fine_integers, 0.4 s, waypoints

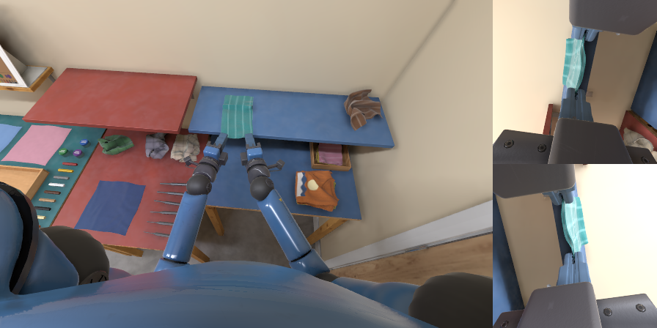R 583 50 1137, 95 28 -11, 11 3 99, 3. L 576 146 1135, 98 -17 -11, -11 1 -99, 3. Base. Camera 98 7 1755, 51 6 -86, 11 -99 0
58304,5013,113679,11304,15078,13469,258,57572,14645,113533,-12030,14213,-12790,261,0,0,0

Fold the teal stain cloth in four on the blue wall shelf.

55683,4478,114609,12146,15699,12886,0,55119,14119,114467,-12751,15026,-12483,0,-11,-1,0
